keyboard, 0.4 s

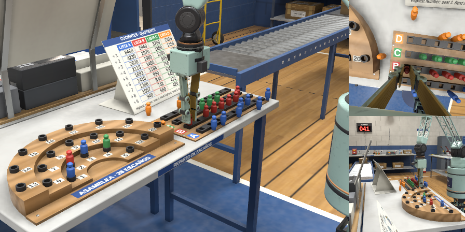R 53 595 1422, 0 100 0, 64 0 76, 21. Base. Camera 1487, 0 39 92, 100 0 0

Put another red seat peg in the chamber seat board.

> a1 r16 s1 x10
